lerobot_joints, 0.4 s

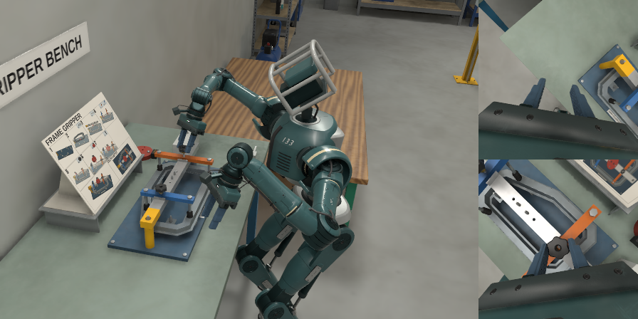R joints 116 62 -96 123 -86 77 37, 433 -200 183, 38 18 -91, 44 -90 0, 38. L joints 91 61 -54 103 -99 108 41, 483 344 259, 40 4 -92, 8 -100 0, 49. Torso joints 336. Base. Camera 779 1351 1086, -30 -80 -51, -95 32 5
{"right_j1.pos": 115.6, "right_j2.pos": 61.6, "right_j3.pos": -96.4, "right_j4.pos": 123.4, "right_j5.pos": -85.6, "right_j6.pos": 76.8, "right_j7.pos": 36.8, "right_grip.pos": 35, "left_j1.pos": 90.8, "left_j2.pos": 61.4, "left_j3.pos": -54.5, "left_j4.pos": 102.9, "left_j5.pos": -99.2, "left_j6.pos": 108.3, "left_j7.pos": 40.7, "left_grip.pos": 45, "t1.pos": 335.7, "forward.pos": 0.0, "left.pos": 0.0, "turn_left.pos": 0.0}

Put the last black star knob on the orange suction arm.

{"right_j1.pos": 114.3, "right_j2.pos": 62.2, "right_j3.pos": -97.0, "right_j4.pos": 124.6, "right_j5.pos": -87.8, "right_j6.pos": 75.4, "right_j7.pos": 37.5, "right_grip.pos": 26, "left_j1.pos": 90.7, "left_j2.pos": 61.5, "left_j3.pos": -54.5, "left_j4.pos": 102.9, "left_j5.pos": -99.3, "left_j6.pos": 108.3, "left_j7.pos": 40.7, "left_grip.pos": 45, "t1.pos": 335.7, "forward.pos": 0.1, "left.pos": 0.1, "turn_left.pos": 0.0}
